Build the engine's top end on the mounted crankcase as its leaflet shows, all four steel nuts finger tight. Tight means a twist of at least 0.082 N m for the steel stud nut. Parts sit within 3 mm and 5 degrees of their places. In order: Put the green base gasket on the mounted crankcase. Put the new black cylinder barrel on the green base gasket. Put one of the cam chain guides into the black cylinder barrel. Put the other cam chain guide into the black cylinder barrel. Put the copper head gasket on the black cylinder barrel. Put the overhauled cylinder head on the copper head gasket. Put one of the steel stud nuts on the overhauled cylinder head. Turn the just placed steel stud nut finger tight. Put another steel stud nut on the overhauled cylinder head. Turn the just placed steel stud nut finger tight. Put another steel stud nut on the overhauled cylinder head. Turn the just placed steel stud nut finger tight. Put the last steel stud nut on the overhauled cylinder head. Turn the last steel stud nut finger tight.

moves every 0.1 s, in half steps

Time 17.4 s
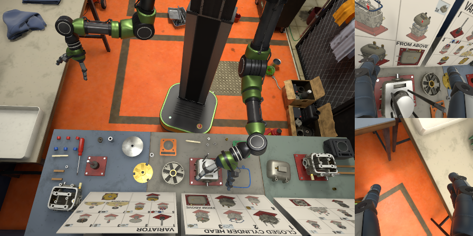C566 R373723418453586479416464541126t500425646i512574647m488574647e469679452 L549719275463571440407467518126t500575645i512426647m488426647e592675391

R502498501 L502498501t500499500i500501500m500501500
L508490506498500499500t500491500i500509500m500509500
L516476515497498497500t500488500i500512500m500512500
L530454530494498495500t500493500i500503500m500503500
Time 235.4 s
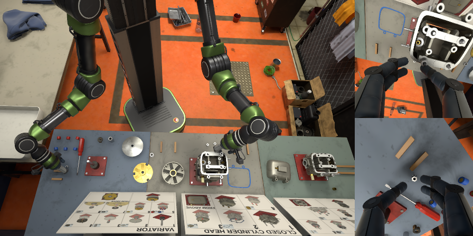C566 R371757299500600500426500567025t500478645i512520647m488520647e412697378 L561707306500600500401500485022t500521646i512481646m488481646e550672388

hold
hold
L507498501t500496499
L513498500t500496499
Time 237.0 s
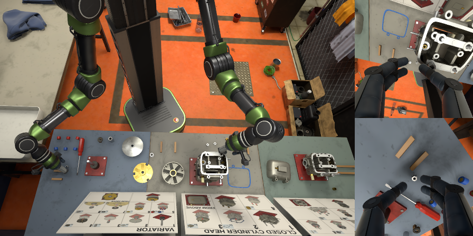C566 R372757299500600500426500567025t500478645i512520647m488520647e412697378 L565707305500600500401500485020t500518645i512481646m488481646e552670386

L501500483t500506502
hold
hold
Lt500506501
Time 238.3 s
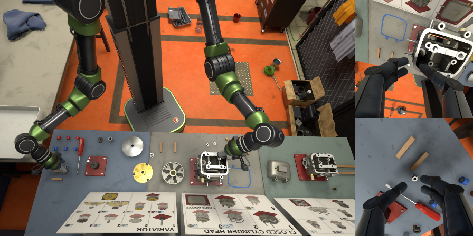C566 R372757299500600500426500567025t500478645i512520647m488520647e412697378 L564707300501600500401500485023t500522646i512481646m488481646e552666383

L493500505
hold
Lt500501500
Lt500499500
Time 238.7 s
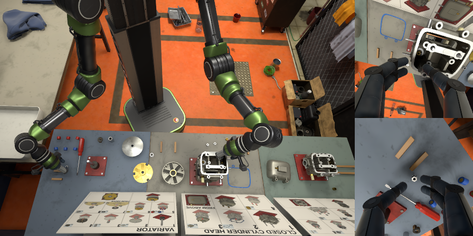C566 R371757299500600500426500568025t500478645i512520647m488520647e412697378 L563707300501600500401501485027t500526647i512481646m488481646e551667383

Lt500498500
L498498506t500497499
L493498505t500496499
L488498505t500496499
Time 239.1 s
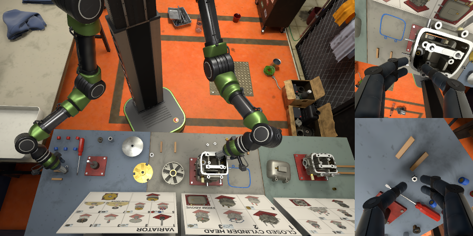C566 R371757299500600500426500567025t500478645i512520647m488520647e412697378 L562707300501600500401501485024t500523646i512481646m488481646e551667384

L485498509t500496499
L485498511
hold
hold
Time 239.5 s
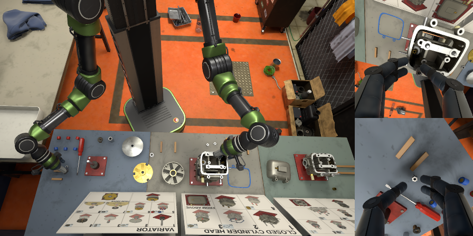C566 R371757299500600500426500567025t500478645i512520647m488520647e412697378 L560707301501600500401501485022t500521646i512481646m488481646e550668384

hold
Lt500498500
hold
hold
L500500510
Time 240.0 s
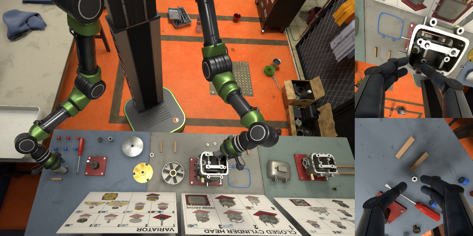C566 R371757299500600500426500567025t500478645i512520647m488520647e413697378 L560707301501600500401500485022t500521646i512481646m488481646e550668384

L497500516
L496500520
L498498522t500497499
L499498520
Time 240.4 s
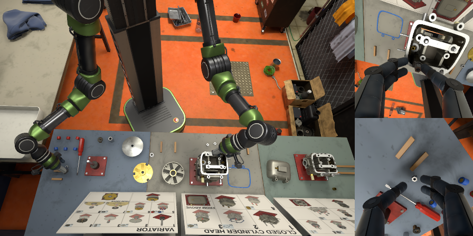C566 R371757299500600500426500567025t500478645i512520647m488520647e413697378 L559707303501600500401500485023t500521646i512481646m488481646e549670386

L496498517
hold
hold
Lt500498499
hold
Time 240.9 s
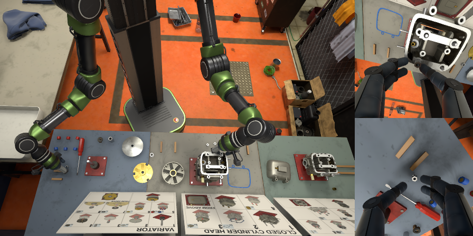C566 R371757299500600500426500567025t500478645i512520647m488520647e412697378 L558707305501600500401501485021t500519645i512481646m488481646e549672387

hold
L511496506
L521496509
L524496509
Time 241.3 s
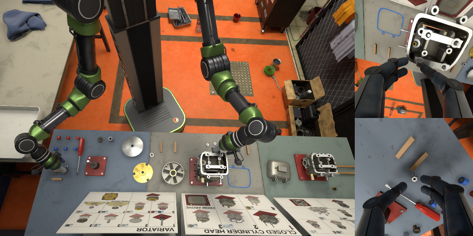C566 R371757299500600500426500567025t500478645i512520647m488520647e412697378 L559707305500600500401500485023t500522646i512481646m488481646e549672387

L522498508t500498499
L520500504t500496499
L520500501t500495499
L520500498t500493498
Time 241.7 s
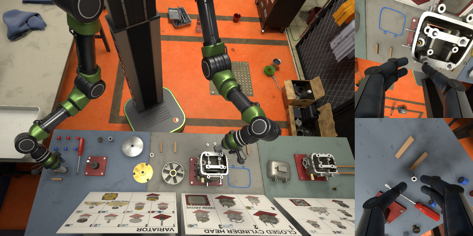C566 R371757299500600500426500567025t500478645i512520647m488520647e412697378 L562707306500600500401500486025t500524646i512481646m488481646e551671388

L519500492t500492498
L519498487
L512498482t500495499
L505498481t500498500
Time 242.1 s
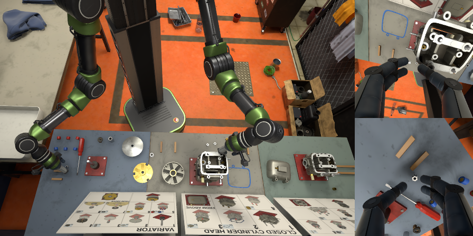C566 R372757299500600500426500567025t500478645i512520647m488520647e412697378 L565707304500600500401500485017t500515644i512481646m488481646e552669386

L498500483t500500501
L492498488t500502501
L488498493t500504501
L485498496t500505501
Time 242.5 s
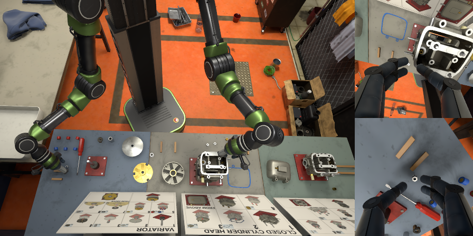C566 R371757299500600500426500567025t500478645i512520647m488520647e412697378 L564707301501600500401501485015t500514644i512481646m488481646e552667384

L483500499t500507502
L483500502t500508502
L484500507t500510503
L484498513t500511503
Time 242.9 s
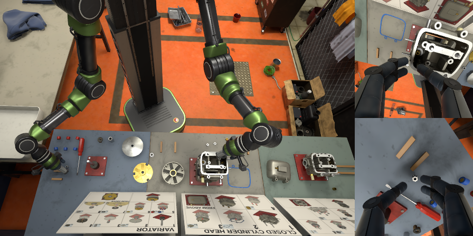C566 R372757298500600500426500567025t500478645i512520647m488520647e412697378 L562707300501600500401501485018t500516644i512481646m488481646e551667384

L486498517t500511503
L491498521t500509502
L495498522
L501498521t500501500
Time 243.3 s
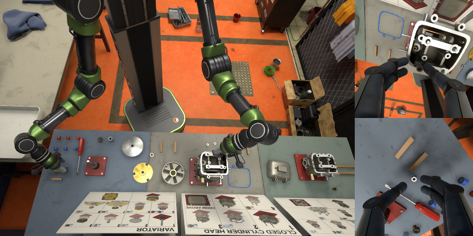C566 R371757299500600500426500567025t500478645i512520647m488520647e412697378 L560707303501600500401501485028t500527647i512481646m488481646e550669385

L503498518t500498500
L506500515t500496499
L507502514t500495499
L508502512t500493499
